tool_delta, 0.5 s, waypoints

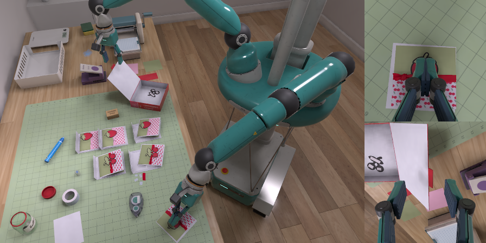R -295 664 907, 0 100 0, -98 0 21, 52. L -29 837 296, -42 77 -48, -75 0 66, 0. Camera 862, 0 76 65, 100 0 0

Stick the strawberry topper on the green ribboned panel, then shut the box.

R500496514 L507500489
